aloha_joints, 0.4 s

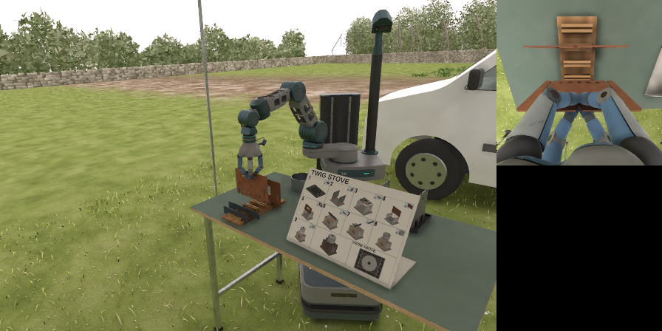R joints 86 -41 28 86 0 66 -51, 381 -469 968, 0 -1 -100, 99 11 0, 2, tips 0 -11 156, 11 0 156, 0 11 156, -10 0 157. Torso joints 587. Base. Camera 1747 -310 1479, -94 -12 -32, -11 99 -5
[1.495, -0.722, 0.485, 1.506, 0.007, 1.144, -0.888, 0.02, 0.000, -0.011, 0.156, 0.011, 0.000, 0.156, 0.000, 0.011, 0.156, -0.010, 0.000, 0.157, 0.587, 0.000, 0.000, 0.000]

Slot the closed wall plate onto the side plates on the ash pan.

[1.447, -0.810, 0.212, 1.630, 0.013, 1.295, -0.760, 0.00, 0.000, 0.011, 0.141, -0.021, 0.000, 0.132, 0.000, -0.021, 0.132, 0.022, 0.000, 0.131, 0.587, 0.000, 0.000, 0.000]
